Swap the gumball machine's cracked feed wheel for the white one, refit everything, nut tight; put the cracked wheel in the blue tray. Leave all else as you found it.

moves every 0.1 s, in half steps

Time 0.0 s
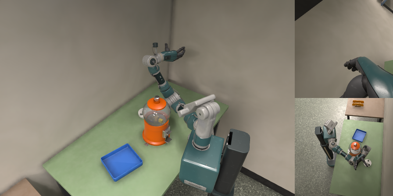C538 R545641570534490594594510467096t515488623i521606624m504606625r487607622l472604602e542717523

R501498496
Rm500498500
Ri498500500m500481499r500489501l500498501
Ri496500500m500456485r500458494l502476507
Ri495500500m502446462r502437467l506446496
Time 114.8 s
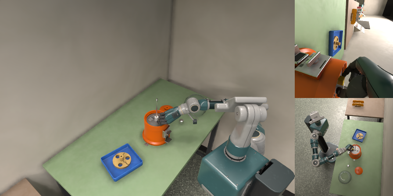C538 R520723487434556550439499421016t515525624i515568626m507543571r490541563l479540556e646694479

R508480492m500500502r500500502
R516472490e520480496
R528466496t500499500i500502500m500501502r500500501l500500502
R539466508500500498500
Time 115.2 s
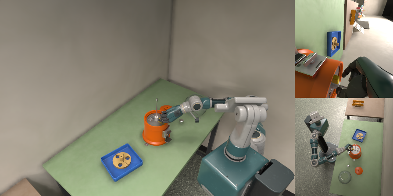C538 R523718486434556550439499421016t515525624i515569626m507543573r490541565l478539558e649691478

R554474529497500497500
R566486549497498495500
R575496563497498495500
R580500573497498495500
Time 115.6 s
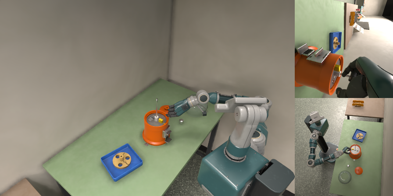C538 R536715495435559549439499421018t515524625i515570626m507544574r490541566l478539559e659690473

R582502576497498495500
R583500578497498495500e530492479
R584502576496498493500e527486482
R586502575496498493500
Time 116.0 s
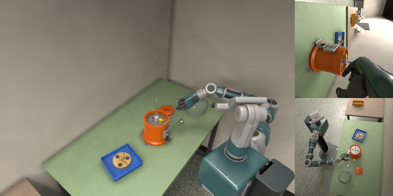C538 R554715511437562546440499420018t515524625i515570626m507544574r490541566l478539559e666688469

R588504573494496491500
R588504573494496491500
R589508570494494489500
R592508566495492487500
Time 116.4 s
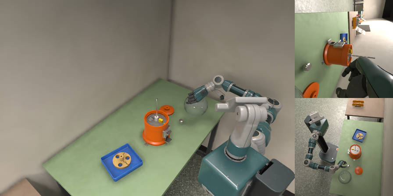C538 R572716526439567541443499418018t515524625i515570626m507544574r490541566l478539559e667688468

R588510556495490485500
R580510546493490485500
R563510535493492485500
R544506521495494489500e479492515
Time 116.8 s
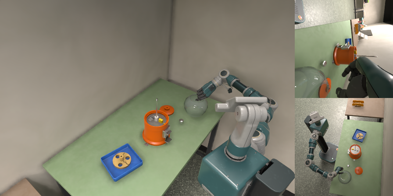C538 R589719536442574533449499414018t515524625i515570626m507544574r490541566l478539559e662688471

R525504511498496492500e484492512
hold
hold
R499498496
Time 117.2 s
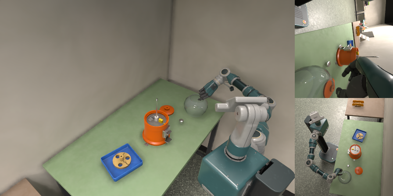C538 R592720538444576531451500413018t515524625i515570626m507544574r490541566l478539559e661687472

hold
R499500496498500500500
R496504499496500501500
R492510500491500504500
R488518501485500507500
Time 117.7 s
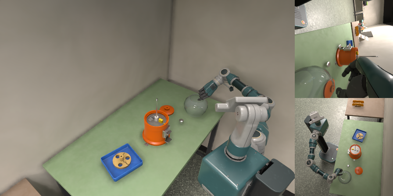C538 R592720538443577530451498413018t515524625i515570626m507544574r490541566l478539559e659688473

R484526500478500513500
R480532502475500516500
R478532503471500517500
R480532500470500515500
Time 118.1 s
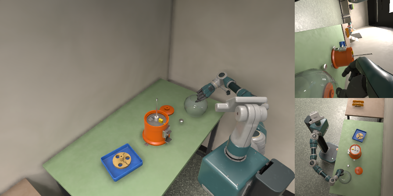C538 R588727539435574516452476415018t515524625i515570626m507544574r490541566l478539559e651693477

R484530500474500514500
R487526499478500511500
R489516498484500510500
R491510498491500506500
